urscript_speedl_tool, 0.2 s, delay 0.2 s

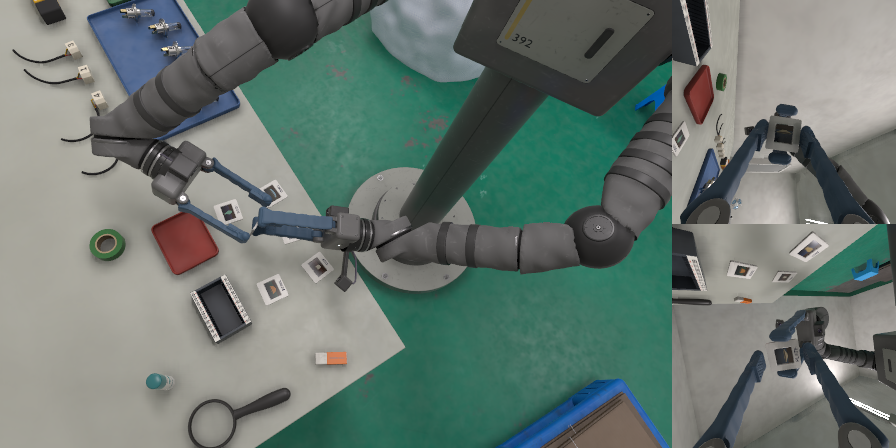R -73 724 292, 87 26 -43, 44 0 90, 60. L -52 729 285, -97 -23 1, 23 -97 -11, 49. Camera 901, 9 93 36, 99 -10 0

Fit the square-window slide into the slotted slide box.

speedl(in_tool([-0.015, 0.000, 0.004, 0.00, 0.62, 0.01]), a=5) # right
rq_move(132) # right
speedl(in_tool([0.000, 0.000, 0.000, 0.00, 0.00, 0.00]), a=5) # left
rq_move(162) # left
